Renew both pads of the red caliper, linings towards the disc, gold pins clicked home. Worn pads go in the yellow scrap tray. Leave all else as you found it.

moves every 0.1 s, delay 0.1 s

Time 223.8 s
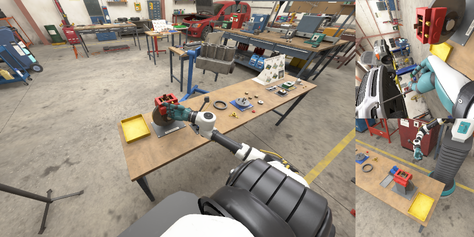C545 R483592369411454501468564570012t515527625i516565625m506544575r490540566l478539560e585608291 E465544

hold
R499497501499501501500
R501492504496504505500
R504486508491507510500
R508483512486511515500
R511485515482513517500
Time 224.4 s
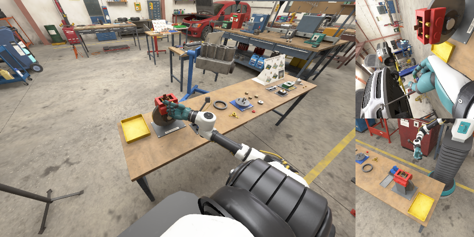C545 R484590370413451506468565569012t515527625i516565625m506544575r490540566l478539560e585608291 E465544

R514490517478514518500
R514497516475514518500
R512505513474512516500
R509511508475510513500e494509491
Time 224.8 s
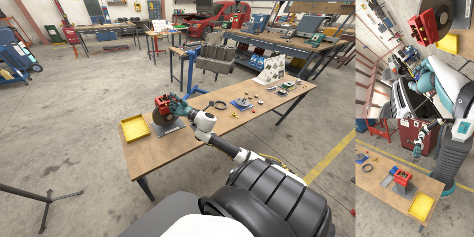C545 R491585378432437538462575554012t515527625i516565625m506544575r490540566l478539560e584611288 E465544

R505514505479507510500e494508491
R501509501484504507500
R499508500491503503500
hold
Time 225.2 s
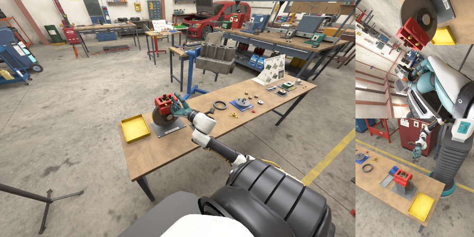C545 R495591382446443562455582536012t515527625i516565625m506544575r490540566l478539560e582613285 E465544

R498499500
hold
hold
R497498501496501502500
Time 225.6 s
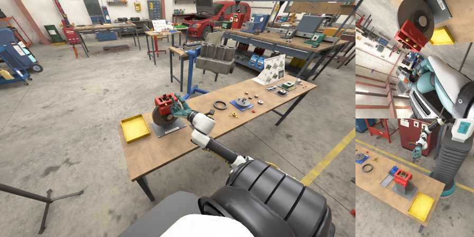C545 R495591382448445565454582534012t515527625i516565625m506544575r490540566l478539560e582614285 E465544

R496498502491502504500
R495498505484503507500
R494500507478504509500
R492502508473505511500
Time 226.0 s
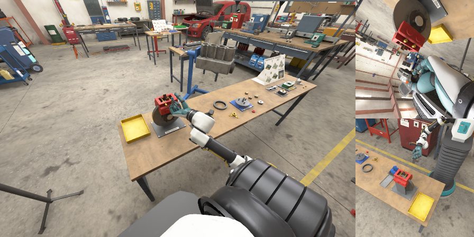C545 R494591383451448570452583528012t515527625i516565625m506544575r490540566l478539560e580615286 E465544

R491504508471505511500
R491505508470505510500
R492504509470506509500
R492503510469506509500
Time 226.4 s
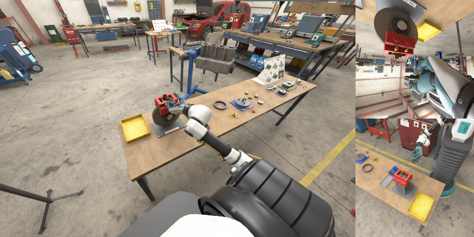C545 R493594386462470587441580502013t515527625i516565625m506544575r490540566l478539560e573617292 E465544

R491502510469506508500
R491500510470506508500
R490499510470506508500
R491498509469505507500
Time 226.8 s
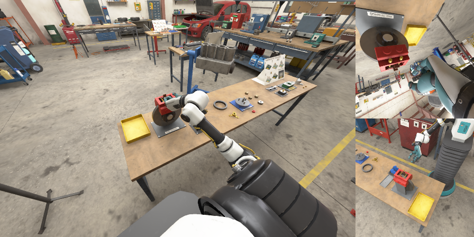C545 R490597391472509596429565473013t515527625i516565625m506544575r490540566l478539560e564615304 E465544

R491497508469505506500
R492497508469505506500
R492499508469505507500
R493502508469505507500
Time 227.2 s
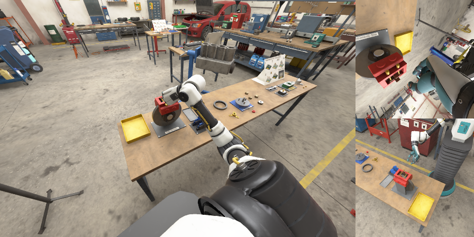C545 R487598394476541588422546457013t515527625i516565625m506544575r490540566l478539560e554610315 E465544

R493505509469506506500
R493508509470506505500
R493510508472506505500
R494508505479505504500
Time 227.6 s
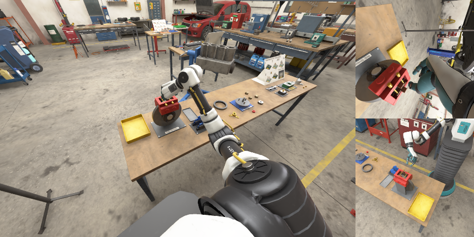C545 R484602398477575562415515450013t515527625i516565625m506544575r490540566l478539560e544603324 E465544

R496505503486504503500
R498502500493502501500
R499500499
hold
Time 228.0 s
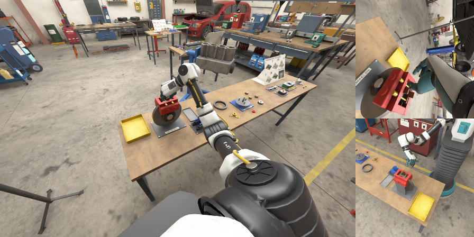C545 R483606399476586544412500452013t515527625i516565625m506544575r490540566l478539560e539600327 E465544

R499498499500500500500
hold
hold
hold
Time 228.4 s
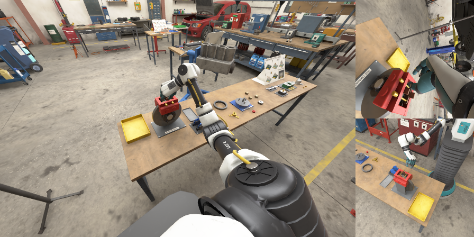C545 R482606399476587544412500453013t515527625i516565625m506544575r490540566l478539560e539600328 E465544

hold
hold
R501498498
R502498497
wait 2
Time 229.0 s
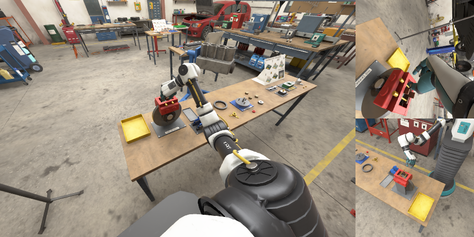C545 R483606399476587544412500453013t515527625i516565625m506544575r490540566l478539560e539600327 E465544

hold
R499504501500500501500
R499511503499500502500
R498521506498500503500
R497527507498500503500
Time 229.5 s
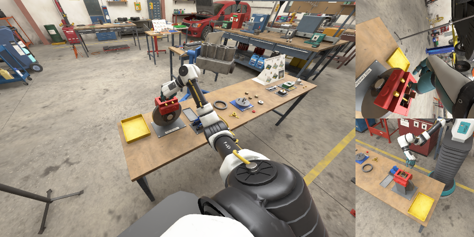C545 R483608400475587544412499453013t515527625i516565625m506544575r490540566l478539560e540600327 E465544

R496527507499500503500
R496522505
R497514503
R498507501500500500500
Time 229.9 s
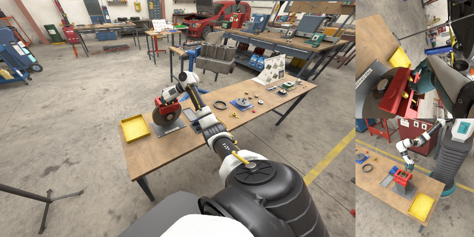C545 R481618403472586542412494452013t515527625i516565625m506544575r490540566l478539560e538602326 E465544

R500501500
R500499499
hold
hold
Rt500506500i500497500
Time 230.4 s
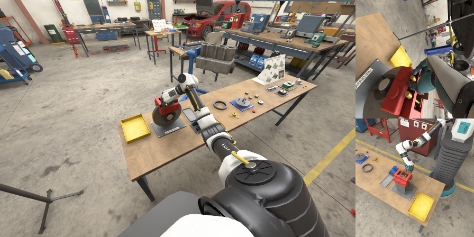C545 R481621403472587541412494452013t515527625i516565625m506544575r490540566l478539560e537602326 E465544

hold
Ri500496500
Rt500505500i500496500
Rt500505500i500496500
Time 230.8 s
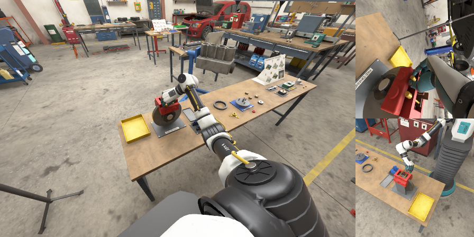C545 R481621403472587541412494452006t515532625i516563625m506544575r490540566l478539560e537602326 E465544

Rt500500499i500496501
Rt500502499i500499500
Rt502517494i503485494m500500498r500501498l500500498
Rt504533486i506471485m500500497r500500497l501500497
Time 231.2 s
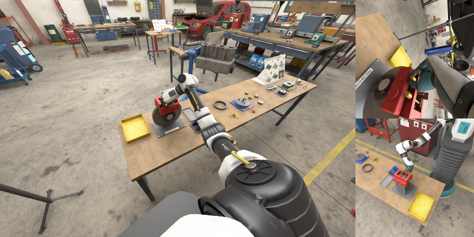C545 R481621403472587541412494452004t515533624i516560626m506544575r490540566l478539560e537602326 E465544

Rt506542477i508463477
Rm500500497r500500497l501501497
Rm500500497r500500497
Ri508463477m500500497l501501498
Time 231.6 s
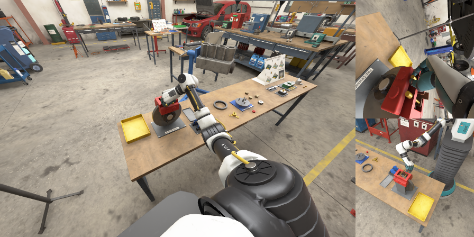C545 R481621403472587541412494453000t515537624i516558625m506544571r490540563l479539556e537602326 E465544

Rm500500497r500500497l500500498
hold
R500497497m500500497r500501497l500500498
R501497495
R501497494t506539478m500500497r500501498l500501498
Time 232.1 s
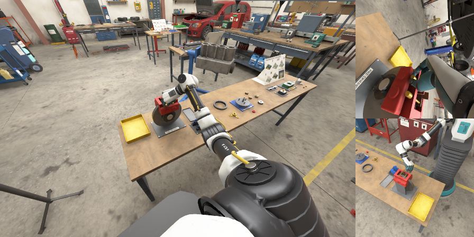C545 R481621403472587541412494453000t515537624i516558625m506544568r490540559l479540554e537602325 E465544

R502497493
R503497491m500500497r500501498
R504497489
R504497488m500501498r500501499l500501499
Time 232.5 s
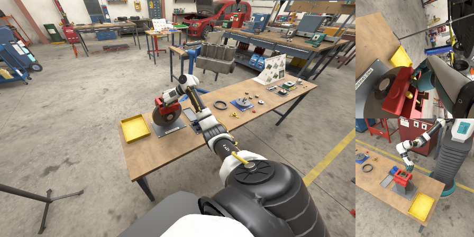C545 R482621402472586542412494453000t514537624i516558625m506544564r490541557l478541552e540603324 E465544

R505497486
R506497485
R508497483
R508497482
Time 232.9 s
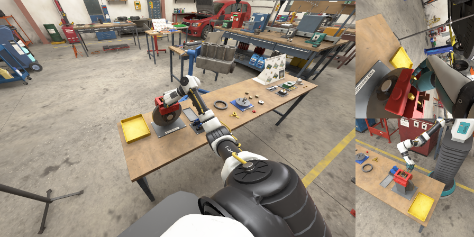C545 R483621399472586542412494453000t514537624i516558625m506545563r490542556l478542551e543604322 E465544

R508497481
R509497481
R509497481
R509497481
